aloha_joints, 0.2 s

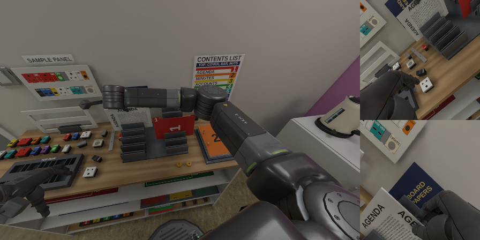R joints 89 11 -85 82 34 -84 77, 615 8 223, 30 -7 -95, 95 -10 30, 0, tips 16 41 124, 21 56 126, 4 54 126, -13 52 122, -28 52 109. L joints 71 84 -74 137 62 -58 40, 361 269 143, 0 0 -100, -94 34 0, 96, tips 15 12 123, 21 -106 124, 4 -106 125, -13 -107 122, -28 -104 102. Torso joints 332. Base. Camera 76 -32 580, 67 -31 -67, -41 -91 1
[1.232, 1.460, -1.297, 2.389, 1.091, -1.018, 0.695, 1.00, 0.015, 0.012, 0.123, 0.021, -0.106, 0.124, 0.004, -0.106, 0.125, -0.013, -0.107, 0.122, -0.028, -0.104, 0.102, 1.557, 0.187, -1.479, 1.437, 0.589, -1.471, 1.353, 0.00, 0.016, 0.041, 0.124, 0.021, 0.056, 0.126, 0.004, 0.054, 0.126, -0.013, 0.052, 0.122, -0.028, 0.052, 0.109, 0.332, 0.000, 0.000, 0.000]

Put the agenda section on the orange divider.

[1.232, 1.460, -1.297, 2.389, 1.091, -1.018, 0.694, 1.00, 0.015, 0.012, 0.123, 0.021, -0.106, 0.124, 0.004, -0.106, 0.125, -0.013, -0.107, 0.122, -0.028, -0.104, 0.102, 1.558, 0.188, -1.478, 1.437, 0.590, -1.471, 1.352, 0.00, 0.020, 0.081, 0.101, 0.019, 0.032, 0.114, 0.005, 0.044, 0.119, -0.012, 0.045, 0.119, -0.027, 0.051, 0.109, 0.332, 0.000, 0.000, 0.000]
